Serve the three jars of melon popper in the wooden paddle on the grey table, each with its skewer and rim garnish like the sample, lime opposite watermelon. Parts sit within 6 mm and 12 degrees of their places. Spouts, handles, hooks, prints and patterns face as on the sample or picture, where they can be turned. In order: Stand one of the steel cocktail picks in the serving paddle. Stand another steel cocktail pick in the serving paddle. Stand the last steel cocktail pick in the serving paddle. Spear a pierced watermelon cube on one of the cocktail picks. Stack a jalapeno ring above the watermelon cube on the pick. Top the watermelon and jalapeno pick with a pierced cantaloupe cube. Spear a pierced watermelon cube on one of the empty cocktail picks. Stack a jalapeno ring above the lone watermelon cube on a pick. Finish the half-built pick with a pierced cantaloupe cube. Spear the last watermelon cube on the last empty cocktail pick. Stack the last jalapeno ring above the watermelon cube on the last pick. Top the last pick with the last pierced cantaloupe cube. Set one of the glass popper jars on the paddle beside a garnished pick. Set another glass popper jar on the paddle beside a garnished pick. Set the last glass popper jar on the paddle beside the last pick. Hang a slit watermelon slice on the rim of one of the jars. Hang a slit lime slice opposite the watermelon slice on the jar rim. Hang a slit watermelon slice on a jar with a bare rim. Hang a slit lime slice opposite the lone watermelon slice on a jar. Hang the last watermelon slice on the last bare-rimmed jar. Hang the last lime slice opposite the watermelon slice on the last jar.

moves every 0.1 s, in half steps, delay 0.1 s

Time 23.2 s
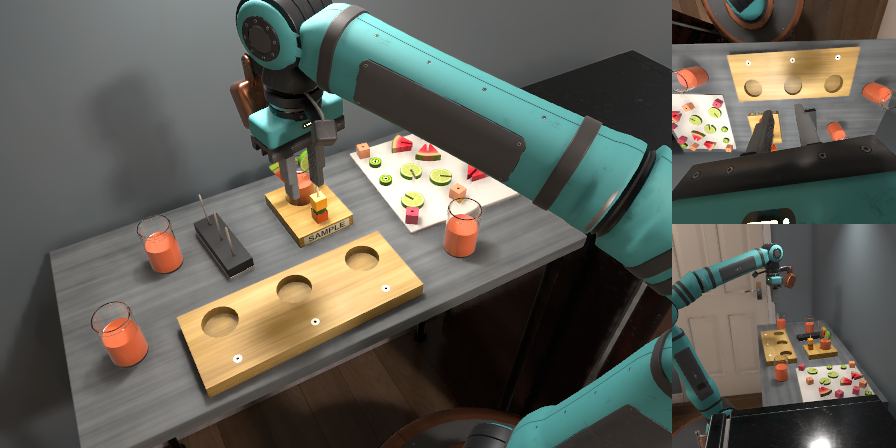C545 R484627385500600500422500437030

hold
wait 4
R501496497
R500496496
hold
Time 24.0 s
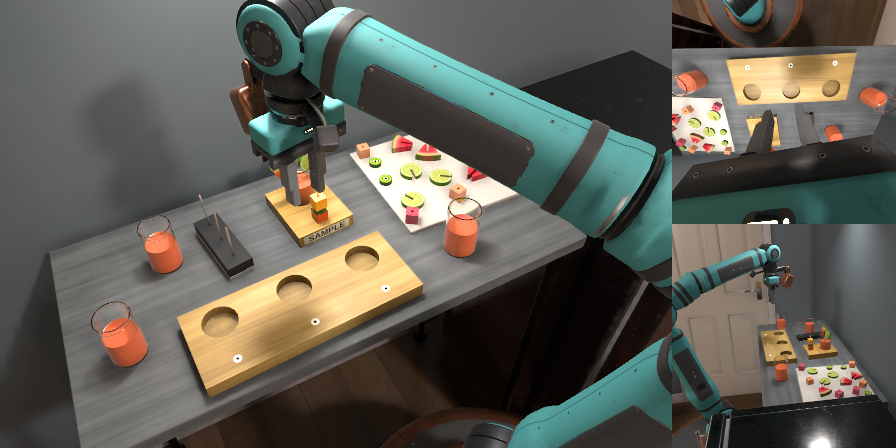C545 R484627383500600500422500437030

hold
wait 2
B499500500
R499498503 B498500500
R499498507 B496500500
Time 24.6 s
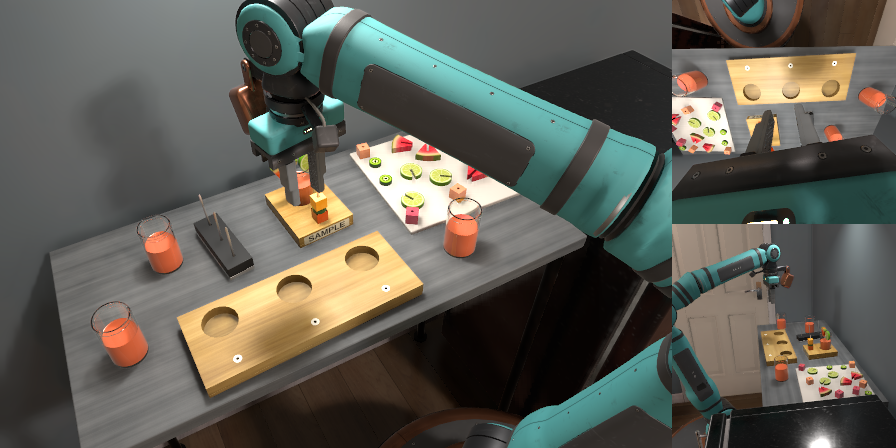C545 R484626382500600500422500437030

R497498512 B494500500
R496498515 B492500500
R494498520 B490500500
R491498524 B489500500
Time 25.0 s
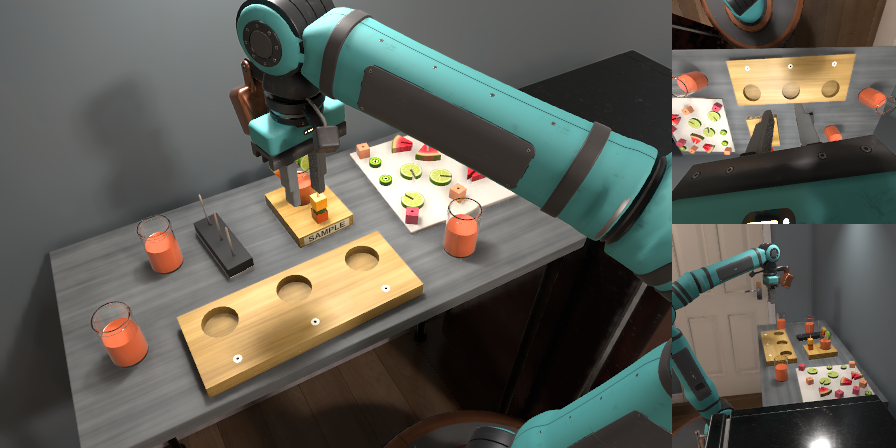C545 R484626382500600500422500437030

R491498528 B487500500
R490498531 B486500500
R489498534 B485500500
R491498537 B485500500
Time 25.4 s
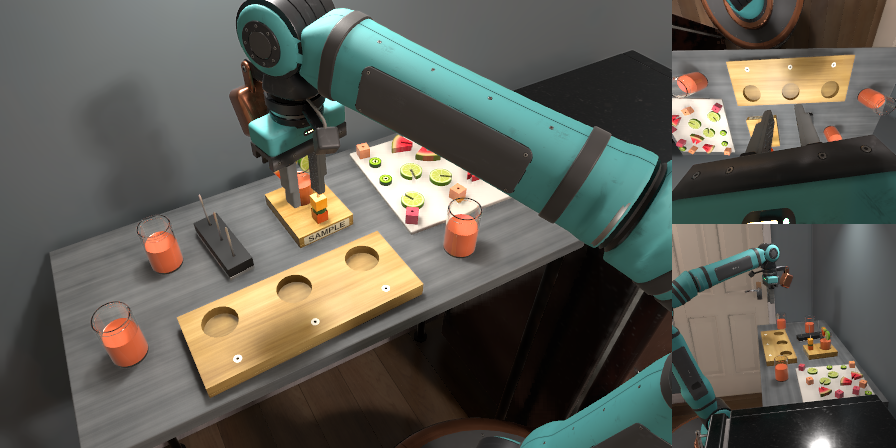C545 R484626381500600500422500437030

R488498541 B484500500
R488498541 B483500500
R487498542 B483500500
R489498543 B482500500
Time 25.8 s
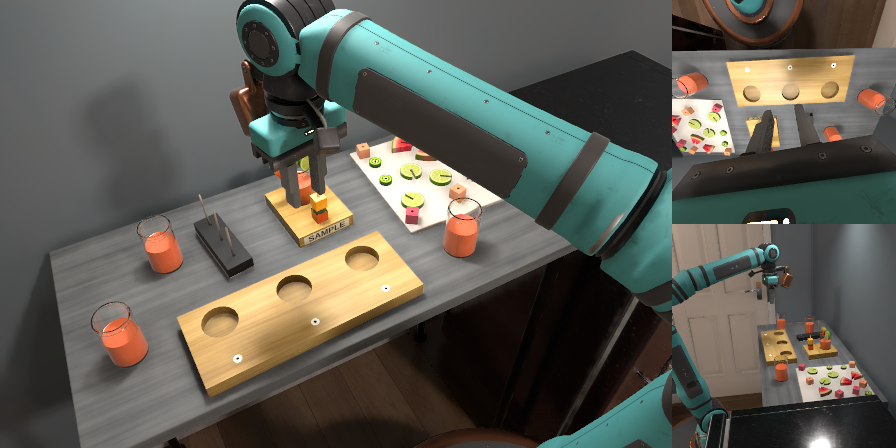C545 R484626381500600499422500437030

R488500545 B482500500
R487500544 B482500500
R487498544 B483500500
R487498544 B484500500
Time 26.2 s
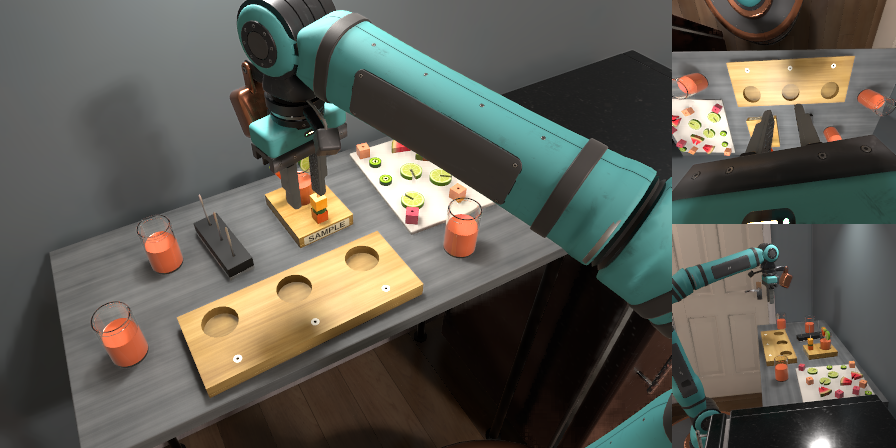C545 R484626381500600500422500437030

R488498541 B484500500
R490498540 B485500500
R492498535 B486500500
R491498533 B487500500
